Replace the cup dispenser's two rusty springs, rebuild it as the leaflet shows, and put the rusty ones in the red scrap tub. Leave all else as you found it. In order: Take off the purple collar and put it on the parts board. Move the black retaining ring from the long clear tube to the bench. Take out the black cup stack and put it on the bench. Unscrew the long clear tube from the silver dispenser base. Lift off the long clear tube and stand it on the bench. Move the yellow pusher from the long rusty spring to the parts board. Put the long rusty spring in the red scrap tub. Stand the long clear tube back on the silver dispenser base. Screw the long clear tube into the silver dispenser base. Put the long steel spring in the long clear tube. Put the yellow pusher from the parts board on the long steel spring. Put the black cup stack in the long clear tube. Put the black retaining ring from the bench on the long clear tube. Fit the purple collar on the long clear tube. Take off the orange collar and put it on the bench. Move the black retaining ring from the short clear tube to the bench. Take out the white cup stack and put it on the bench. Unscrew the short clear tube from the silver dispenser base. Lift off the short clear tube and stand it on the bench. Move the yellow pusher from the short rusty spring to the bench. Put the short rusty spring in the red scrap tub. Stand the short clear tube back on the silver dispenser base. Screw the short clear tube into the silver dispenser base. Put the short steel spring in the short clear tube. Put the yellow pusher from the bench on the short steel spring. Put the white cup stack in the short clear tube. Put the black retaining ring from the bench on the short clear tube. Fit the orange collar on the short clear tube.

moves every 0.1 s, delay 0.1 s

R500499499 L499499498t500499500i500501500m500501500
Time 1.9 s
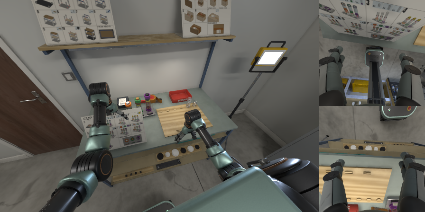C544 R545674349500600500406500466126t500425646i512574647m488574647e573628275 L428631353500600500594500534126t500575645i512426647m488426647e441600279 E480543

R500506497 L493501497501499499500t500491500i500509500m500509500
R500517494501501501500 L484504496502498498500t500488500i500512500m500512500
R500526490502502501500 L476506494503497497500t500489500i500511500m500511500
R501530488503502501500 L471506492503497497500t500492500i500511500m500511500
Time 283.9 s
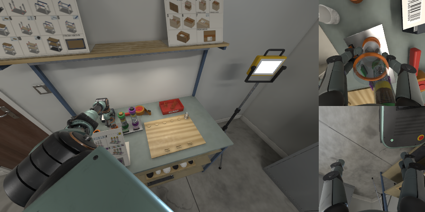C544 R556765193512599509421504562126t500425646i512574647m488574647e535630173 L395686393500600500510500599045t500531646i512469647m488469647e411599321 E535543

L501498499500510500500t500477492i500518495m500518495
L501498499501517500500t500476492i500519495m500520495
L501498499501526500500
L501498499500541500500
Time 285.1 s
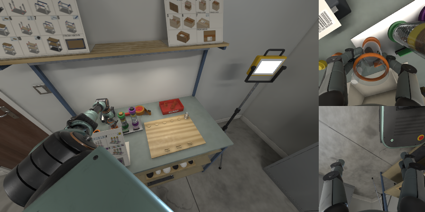C544 R556765193512599509421504562126t500425646i512574647m488574647e535630173 L395687393500600500593500464042t500530645i512471646m488471646e411599321 E535543

L500498499500559500500
L500498499500559500500
L500498499500559500500
L500498499500561500500
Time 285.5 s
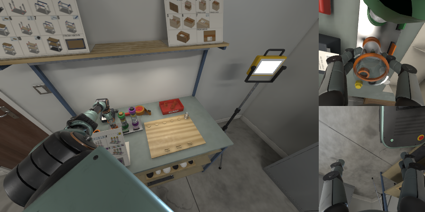C544 R556765193512599509421504562126t500425646i512574647m488574647e535630173 L395687393500600500533500405042t500530645i512471646m488471646e410599320 E535543

L500498499500559500500
L500498499500558500500
L500498500500557500500
L500498500500557500500
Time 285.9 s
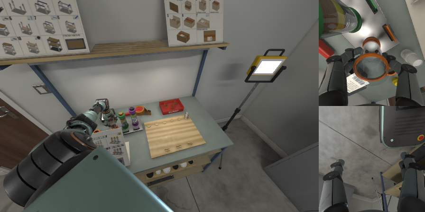C544 R556765193512599509421504562126t500425646i512574647m488574647e535630173 L395687393500600500449500414042t500530645i512471646m488471646e410599320 E535543

L500498500500556500500
L500498500500556500500
L500498500500556500500
L501498500500558500500
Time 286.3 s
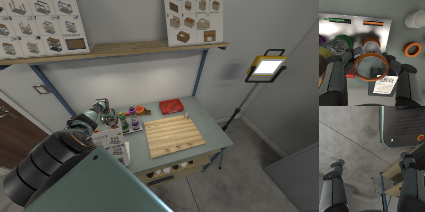C544 R556765193512599509421504562126t500425646i512574647m488574647e535630173 L395687393500600500402500479042t500530645i512471646m488471647e410599320 E535543

L501498500500556500500
L501498500500557500500
L501498500500558500500
L501498500501551501500
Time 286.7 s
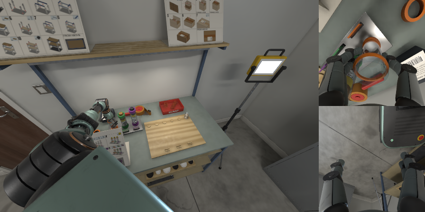C544 R556765193512599509421504562126t500425646i512574647m488574647e535630173 L395687393501600500419501559042t500530645i512471646m488471647e411599321 E535543

L501498500501539501500
L501498499500528500500
L501498499500518500500
L501498499500510500500
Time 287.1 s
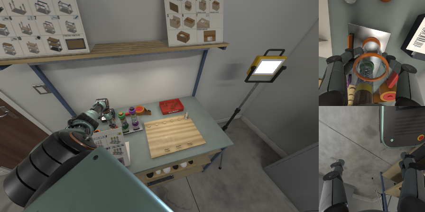C544 R556765193512599509421504562126t500425646i512574647m488574647e536630173 L395687393500600500459500591042t500530645i512471646m488471647e412599321 E535543

hold
hold
L501498499501498500500t500482495i500514497m500515497
L501498499501496500500t500494499i500505499m500505499
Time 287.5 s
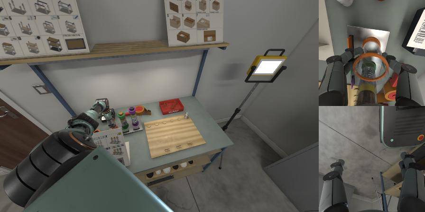C544 R556765193512599509421504562126t500425646i512574647m488574647e536630173 L395687393500600500464500593042t500530645i512471646m488471647e412599321 E535543

L501498499500495500500t500501500i500499500m500499500
L501498499500495500500t500502500i500498500m500498500
L501498499500493500500t500503500i500497500m500497500
L500498499500490500500t500503500i500497500m500497500
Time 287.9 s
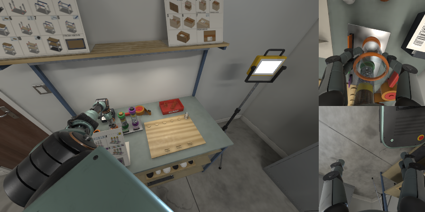C544 R556765193512599509421504562126t500425646i512574647m488574647e535630173 L395687393500600500457500590047t500532646i512469647m488468647e411599321 E535543

L500498499500483500500i500497500
L500499499500474500500
L500499498500461500500i500499500
L500499498500450500500t500501500
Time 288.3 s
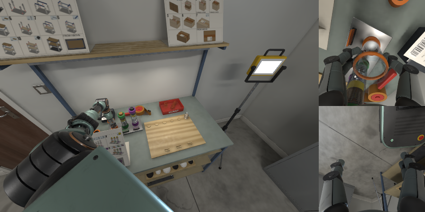C544 R556765193512599509421504562126t500425646i512574647m488574647e535630173 L395687393501600500431500573051t500535646i512466646m488466647e411599321 E535543

L500498498500445501500
L500498498500444500500
L500498498500443500500
L501498498500442500500
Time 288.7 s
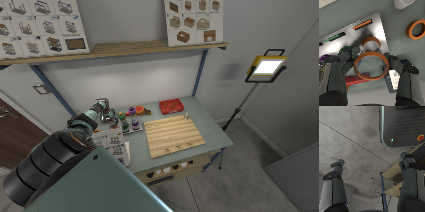C544 R556765193512599509421504562126t500425646i512574647m488574647e535630173 L395687393500600500400500501052t500535645i512466646m488466647e411599321 E535543

L502498498500444500500
L501499498500444500500
L500498499500443500500
L501498499500444500500
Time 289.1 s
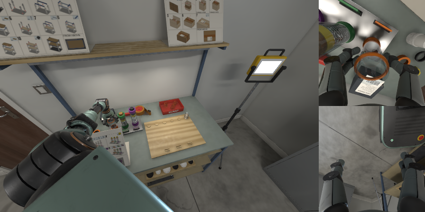C544 R556765193512599509421504562126t500425646i512574647m488574647e535630173 L395687393500600500432500426052t500535645i512466646m488466647e410599320 E535543

L501498499500444500500
L501499499500441500500
L501499499501440500500
L501498499501440500500
